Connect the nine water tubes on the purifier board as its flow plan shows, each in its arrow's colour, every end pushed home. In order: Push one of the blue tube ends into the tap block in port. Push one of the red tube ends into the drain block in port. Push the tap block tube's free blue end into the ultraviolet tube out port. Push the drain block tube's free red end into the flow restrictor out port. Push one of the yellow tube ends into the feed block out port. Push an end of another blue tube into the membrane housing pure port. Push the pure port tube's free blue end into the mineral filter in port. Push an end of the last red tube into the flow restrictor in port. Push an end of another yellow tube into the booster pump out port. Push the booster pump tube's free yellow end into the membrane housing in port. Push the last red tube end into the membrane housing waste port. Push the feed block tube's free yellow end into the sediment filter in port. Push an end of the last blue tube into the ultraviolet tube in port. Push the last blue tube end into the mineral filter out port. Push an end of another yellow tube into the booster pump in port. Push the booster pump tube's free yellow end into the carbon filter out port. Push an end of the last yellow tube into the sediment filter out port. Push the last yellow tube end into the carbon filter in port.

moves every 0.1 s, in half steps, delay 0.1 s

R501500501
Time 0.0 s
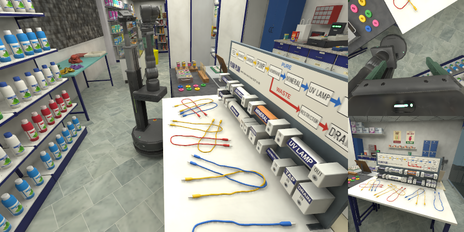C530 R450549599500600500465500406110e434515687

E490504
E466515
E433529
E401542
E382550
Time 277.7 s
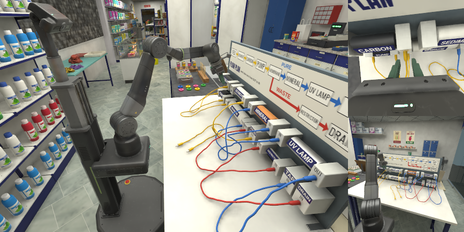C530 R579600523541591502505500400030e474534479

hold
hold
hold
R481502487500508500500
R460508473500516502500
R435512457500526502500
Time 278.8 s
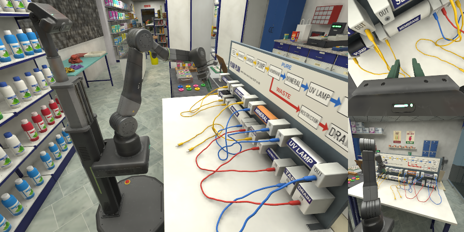C530 R550608503533593484456500410033e456522468

R431528429504560506500
R443528432504560504500
R454528435504560504500
R464526437504560504500
R470526440504558504500
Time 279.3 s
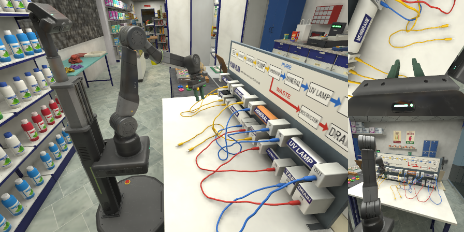C530 R534617483514595473411500453033e452520462

R474526442504558502500
R474524442504560502500
R474524442504560500500
R474526444506558500500
R474526444506558500500
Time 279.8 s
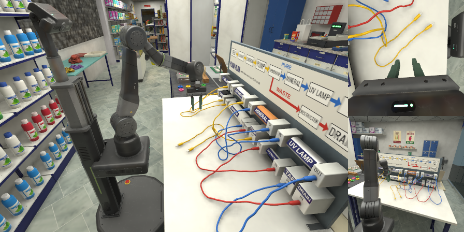C530 R528624468499597474400500503033e454520458

R470526442504558498500
R466526442504558498500
R458526439504556498500
R452528437504554498500
R446528436504554496500
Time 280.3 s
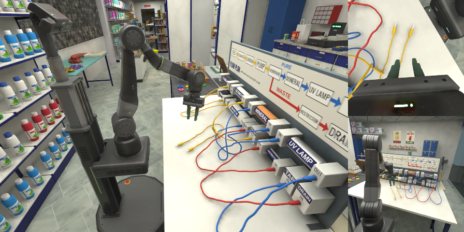C530 R518632452488598482417500555033e452519452

R444530436504554496500
R444538440504548496500
R450542446502538496500
R462536465500520498500
R479528485500506500500
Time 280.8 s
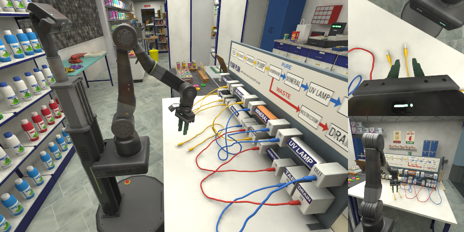C530 R504642437486599491444500583033e448517446

R490518493
R494508496
hold
hold
hold
hold
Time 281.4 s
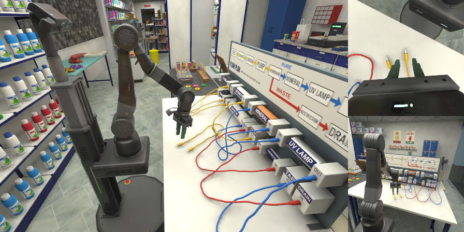C530 R503644436486598491444500583033e450518446

R500500500
R502502502
hold
hold
hold
R498514500493500508500
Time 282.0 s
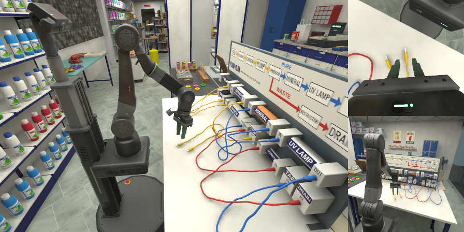C530 R503644436485598491444500583033e450518446

R498534500487500517500
R500550502484498523500
R500556502484498523500
R500548500489500515500
R498534498
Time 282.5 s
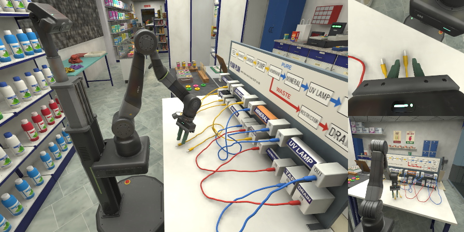C530 R503658437468592478444500583033e471525453

R496518500
hold
hold
R498500500500500500467
hold
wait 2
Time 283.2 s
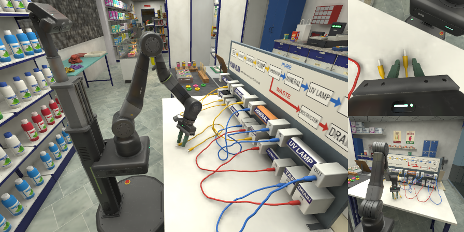C530 R503659437468592478444500583033e473527454

hold
hold
hold
hold
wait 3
R500480500500498500500
